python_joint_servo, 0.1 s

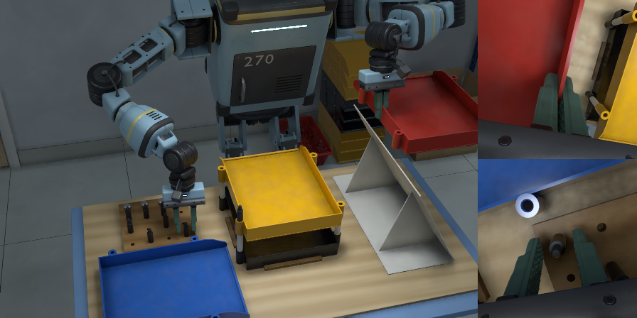R joints 89 60 -95 98 -113 62 -130, 513 -364 59, 26 -2 -97, -9 -100 0, 32. L joints 127 40 -96 106 94 -86 66, 497 177 337, 26 0 -97, 0 -100 0, 3. Torso joints 480. Base. Camera 1759 -515 1240, -77 19 -60, 23 97 0
right.servo_j([1.557, 1.040, -1.659, 1.702, -1.980, 1.076, -2.271])
right.gripper.move(0.032)
left.servo_j([2.218, 0.703, -1.683, 1.854, 1.636, -1.504, 1.146])
left.gripper.move(0.003)
torso.move(0.480)
base.move(0.000, 0.000, 0.000)

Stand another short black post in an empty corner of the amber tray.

right.servo_j([1.533, 1.027, -1.664, 1.680, -1.996, 1.051, -2.260])
left.servo_j([2.222, 0.697, -1.686, 1.853, 1.635, -1.513, 1.147])
left.gripper.move(0.000)
